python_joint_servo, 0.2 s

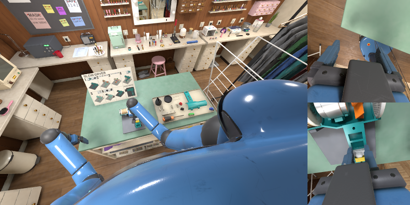R joints -21 13 88 0 -102 33, 488 -57 72, 0 0 -100, -20 -98 0, 29. L joints 23 8 105 0 -112 -23, 441 371 121, 1 0 -100, 1 -100 0, 94. Torso joints 827. Base. Camera 94 -30 860, 50 -23 -83, -42 -91 0
right.servo_j([-0.370, 0.235, 1.543, 0.003, -1.782, 0.568])
right.gripper.move(0.029)
left.servo_j([0.408, 0.133, 1.833, 0.004, -1.962, -0.400])
left.gripper.move(0.094)
torso.move(0.827)
base.move(0.000, 0.000, 0.000)

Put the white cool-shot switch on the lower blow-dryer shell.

right.gripper.move(0.044)
